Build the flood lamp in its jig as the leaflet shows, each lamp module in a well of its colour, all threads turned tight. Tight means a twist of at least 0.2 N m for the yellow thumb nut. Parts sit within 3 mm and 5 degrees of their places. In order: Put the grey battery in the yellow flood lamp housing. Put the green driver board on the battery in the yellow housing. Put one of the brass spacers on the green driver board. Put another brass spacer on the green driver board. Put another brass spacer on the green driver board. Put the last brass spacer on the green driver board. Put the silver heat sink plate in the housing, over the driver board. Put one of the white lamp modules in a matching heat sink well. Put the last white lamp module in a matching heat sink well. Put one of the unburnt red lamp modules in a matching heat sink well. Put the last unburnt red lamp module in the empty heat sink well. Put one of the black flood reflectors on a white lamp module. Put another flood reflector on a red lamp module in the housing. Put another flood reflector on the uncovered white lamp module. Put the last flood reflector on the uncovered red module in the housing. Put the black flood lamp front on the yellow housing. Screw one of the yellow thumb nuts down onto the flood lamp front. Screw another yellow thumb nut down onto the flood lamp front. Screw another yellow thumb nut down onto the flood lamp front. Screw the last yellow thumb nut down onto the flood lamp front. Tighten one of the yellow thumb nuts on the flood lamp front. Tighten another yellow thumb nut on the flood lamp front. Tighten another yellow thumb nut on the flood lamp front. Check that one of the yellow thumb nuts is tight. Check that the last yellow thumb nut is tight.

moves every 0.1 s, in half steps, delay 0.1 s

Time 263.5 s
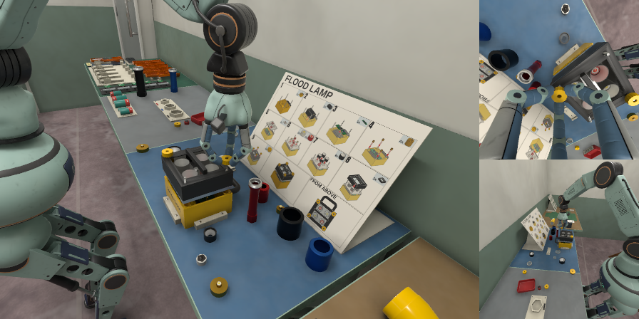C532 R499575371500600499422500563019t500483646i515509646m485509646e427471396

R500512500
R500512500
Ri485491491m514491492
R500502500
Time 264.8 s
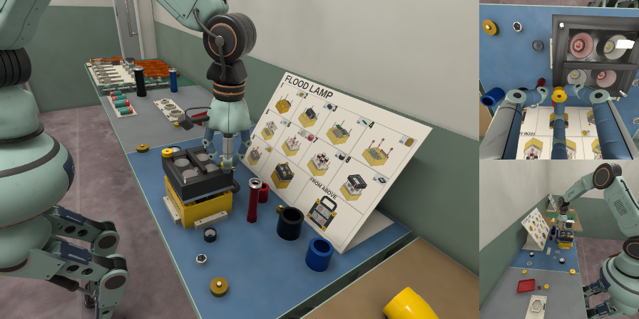C532 R499578371500600499505501600019t500482646i516508646m486509646e428472396

R500502500500610500500
R500502500502612500500i484493492
R500502500502610500500
R500502500500610502500
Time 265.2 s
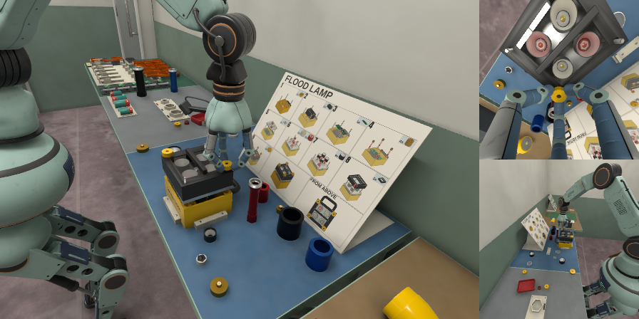C532 R499578371500600500576500564019t500482646i516507645m485508646e428472396

R500502500500610502500
R500502500500610500500
R500502500500608500500
R500502500500608500500
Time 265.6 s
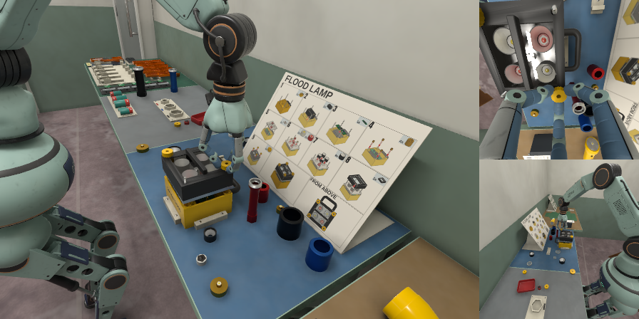C532 R499578371500600500599500488019t500482646i515508645m485508646e428472396

R502502500500610500500
R502502500500610500500
R500502500500610500500
R500502500500608500500
